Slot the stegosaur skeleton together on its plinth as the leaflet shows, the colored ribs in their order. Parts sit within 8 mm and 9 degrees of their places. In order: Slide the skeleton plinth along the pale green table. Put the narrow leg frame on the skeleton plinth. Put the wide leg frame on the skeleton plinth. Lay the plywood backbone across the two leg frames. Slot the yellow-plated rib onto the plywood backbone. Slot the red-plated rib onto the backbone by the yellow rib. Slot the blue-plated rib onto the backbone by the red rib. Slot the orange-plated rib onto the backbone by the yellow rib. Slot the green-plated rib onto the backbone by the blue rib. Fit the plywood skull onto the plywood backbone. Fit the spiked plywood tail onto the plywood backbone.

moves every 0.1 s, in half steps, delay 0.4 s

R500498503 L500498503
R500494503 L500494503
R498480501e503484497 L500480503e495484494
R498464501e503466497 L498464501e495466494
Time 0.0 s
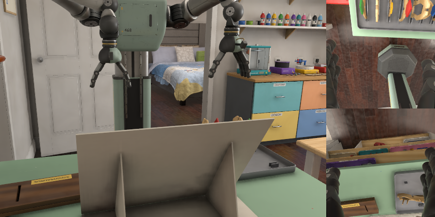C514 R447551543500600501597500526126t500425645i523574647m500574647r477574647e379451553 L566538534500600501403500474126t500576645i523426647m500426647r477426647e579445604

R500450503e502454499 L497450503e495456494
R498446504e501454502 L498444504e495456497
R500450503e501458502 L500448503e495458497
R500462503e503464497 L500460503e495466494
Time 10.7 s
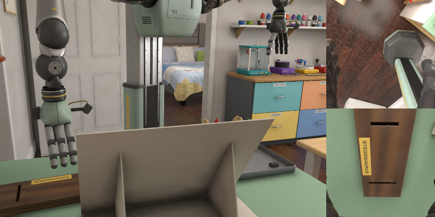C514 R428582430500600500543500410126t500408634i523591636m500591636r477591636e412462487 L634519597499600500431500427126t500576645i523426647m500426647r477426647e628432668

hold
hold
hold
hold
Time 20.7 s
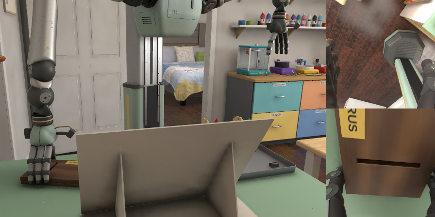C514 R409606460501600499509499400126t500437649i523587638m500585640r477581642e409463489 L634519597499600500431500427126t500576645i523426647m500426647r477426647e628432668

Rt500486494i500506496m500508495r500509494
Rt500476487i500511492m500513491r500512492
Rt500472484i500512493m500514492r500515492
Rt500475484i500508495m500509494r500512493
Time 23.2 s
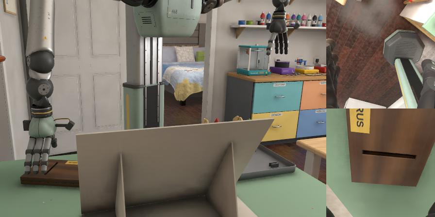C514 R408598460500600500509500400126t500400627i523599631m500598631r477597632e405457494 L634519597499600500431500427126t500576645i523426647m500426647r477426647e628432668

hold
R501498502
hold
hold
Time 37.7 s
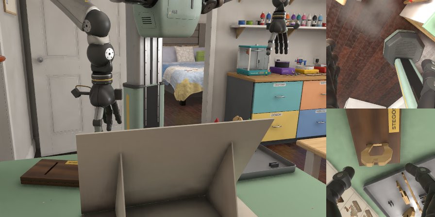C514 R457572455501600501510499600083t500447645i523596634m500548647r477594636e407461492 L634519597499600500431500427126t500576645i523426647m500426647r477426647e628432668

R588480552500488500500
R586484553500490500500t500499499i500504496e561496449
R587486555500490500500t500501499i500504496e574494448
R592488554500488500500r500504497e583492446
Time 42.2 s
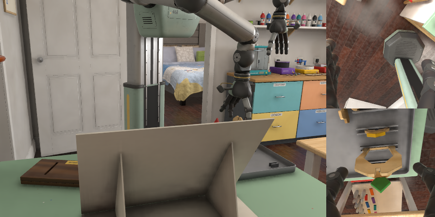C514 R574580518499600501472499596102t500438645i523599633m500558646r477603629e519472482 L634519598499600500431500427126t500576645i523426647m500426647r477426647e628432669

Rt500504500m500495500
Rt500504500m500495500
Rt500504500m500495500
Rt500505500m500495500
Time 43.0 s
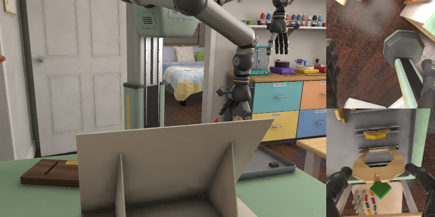C514 R574583518500600501472499596082t500445645i523599633m500545647r477603629e520474483 L634519598499600500431500427126t500576645i523426647m500426647r477426647e628432669

Rt500516500i500498502m500475496r500494505
R497496500t500518500i500495504m500474496r500494505
R497482500t500521499i500494504m500472495r500494505
R497464500i500494504r500494505
R496440498i500495504r500493505
R495422494i500493504e491450486
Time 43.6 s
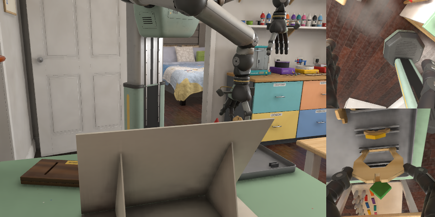C514 R574583518500600501472499596077t500448645i523597634m500542646r477600631e520474483 L634519598499600500431500427126t500576645i523426647m500426647r477426647e628432669

R491406486e486440483
R484402477i500496502r500495503e479426481
R475404466500502500500i500496502r500494503e469404482
R464410457500504500500i500495502r500494503e460402484
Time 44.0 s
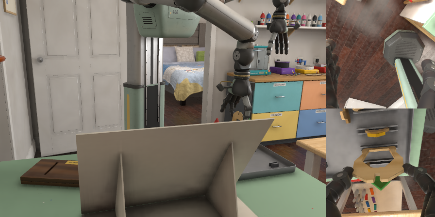C514 R574575517500600501472499596075t500449645i523591639m500541646r477593637e518470481 L634519598499600500431500427126t500576645i523426647m500426647r477426647e628432669

R451422450501504502500r500495503e438430476
R438436445501506502500i500496502r500495502e424456472
R421456443501508502500e410470471
R413470445500508500500e410464479
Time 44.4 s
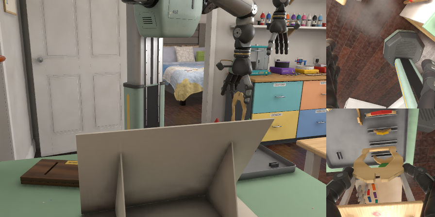C514 R571555512500600501472500596075t500449645i523585642m500542646r477587641e513453477 L634519598499600500431500427126t500576645i523426647m500426647r477426647e628432669

R405490452500508500500i500498501r500497501e408476483
R403502461500508500500e406496484
R398514468500508500500
R399522475500508500500
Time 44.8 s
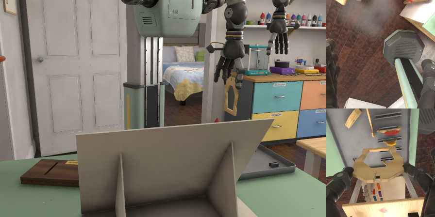C514 R559541501500600501477499597075t500449645i523580644m500542646r477580644e497441471 L634519598499600500431500427126t500576645i523426647m500426647r477426647e628432669

R397528482500508503500
R396530485500508503500
R397532489500508500500
R397534492500508500500
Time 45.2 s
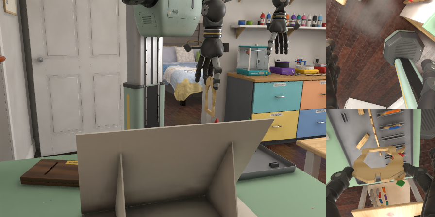C514 R538541491501600501482499598075t500449645i523578645m500542646r477578645e474439467 L634519598499600500431500427126t500576645i523426647m500426647r477426647e628432669

R398532494498506501500
R396534493498506501500
R398534496500506500500
R398534496501508502500
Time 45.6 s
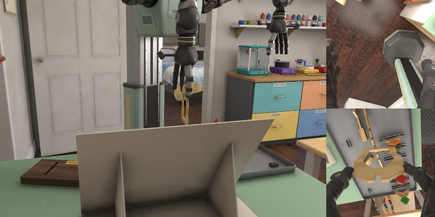C514 R516548487500600501488499599075t500449645i523578645m500542646r477577645e452446468 L634519597499600500431500427126t500576645i523426647m500426647r477426647e628432669

R398532494498508501500
R396530491498506501500
R399528491500506500500e415518582 Le500498497
R399528488500508500500e428500579
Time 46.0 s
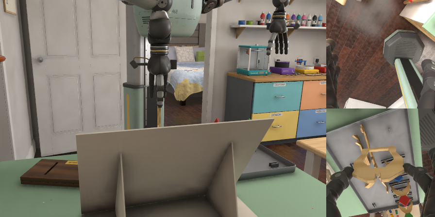C514 R494555486500600501493499600075t500449645i523578645m500542646r477577645e427455476 L634519597499600500431500427126t500576645i523426647m500426647r477426647e628432668

R396524485498506501500e439492577
R397522479498506501500
R399518475498506501500
R400516474500506500500
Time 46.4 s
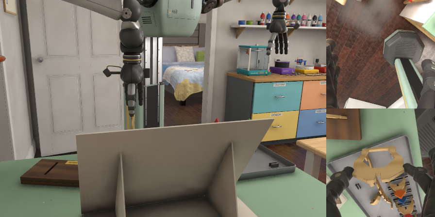C514 R473562483501600501498499600075t500449645i523578645m500542646r477577645e406463493 L634519597499600500431500427126t500576645i523426647m500426647r477426647e628432668

R401514468500506500500e474502553
R403510461500506500500
R407506458500506500500
R409504453498506501500e495494512
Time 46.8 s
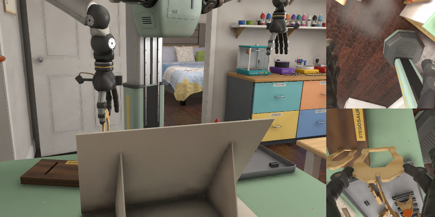C514 R450567479500600501503499600075t500449645i523578645m500542646r477577645e394461509 L634519597499600500431500427126t500576645i523426647m500426647r477426647e628432668

R419502450498506501500e500502500
R431500451e504504492
R454502463e507500484
R470506476e507500484
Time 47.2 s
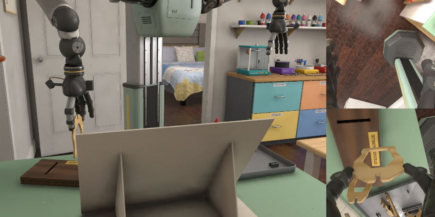C514 R429570470500600501508498600075t500449645i523578645m500542646r477577645e389460518 L634519597499600500431500427126t500576645i523426647m500426647r477426647e628432668

R485512489
R496516498
R500510503
hold
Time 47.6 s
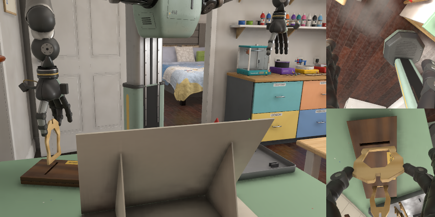C514 R415571460500600501510499599075t500449645i523578645m500542646r477577645e390460517 L634519597499600500431500427126t500576645i523426647m500426647r477426647e628432668

hold
hold
R500498503
R501498504
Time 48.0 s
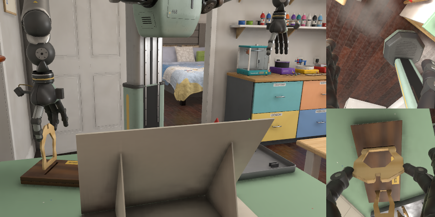C514 R413574458500600501510499599075t500449645i523578645m500542646r477577645e391461515 L634519597499600500431500427126t500576645i523426647m500426647r477426647e628432668

R502500506
hold
R500498503
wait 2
R500508500502500499500
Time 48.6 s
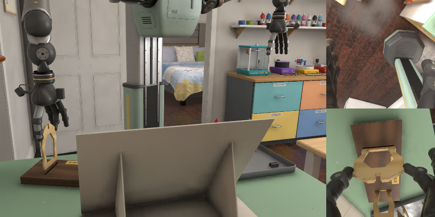C514 R413574458500600501510499599075t500449645i523578645m500542646r477577645e391461515 L634519597499600500431500427126t500576645i523426647m500426647r477426647e628432668

R499516498
R502520499500500497500
R500518500
R500518503
R500516503
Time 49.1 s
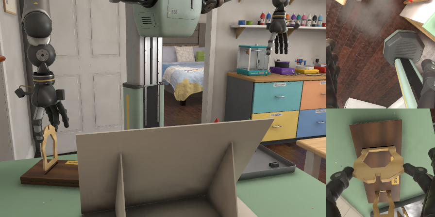C514 R413575458500600502510498599075t500449645i523578645m500542646r477577645e391461514 L634519597499600500431500427126t500576645i523426647m500426647r477426647e628432668

R500508503
hold
hold
Rt500515500m500478497
